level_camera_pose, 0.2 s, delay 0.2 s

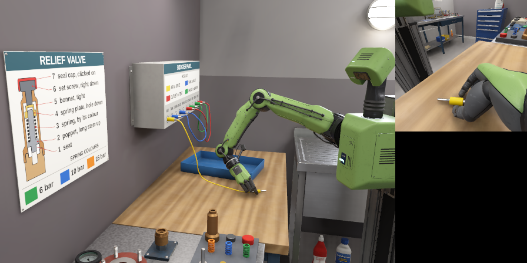R 259 585 1437, 57 82 6, 8 2 -100, 11, tips 16 29 123, 16 66 124, 6 43 74, -10 40 65. Base. Camera 599, 0 22 98, 100 -1 0
R565646609557582506508502400011t500500500i500500500m500500500r500500500 B500500500

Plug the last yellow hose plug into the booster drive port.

R565646609557582506508502400000t500507499i501494499m500500495r500500495
